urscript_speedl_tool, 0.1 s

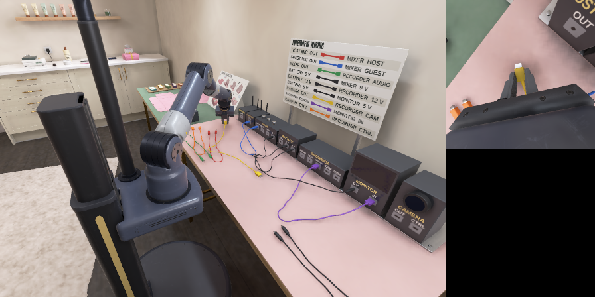R 8 575 1318, 3 91 42, 100 0 -8, 19. Base. Camera 1429, -1 51 86, 100 1 0

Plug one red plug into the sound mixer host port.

speedl(in_tool([-0.009, -0.001, 0.029, 0.00, 0.00, 0.00]), a=5)
rq_move(255)
set_base([0.000, 0.000, 0.00])
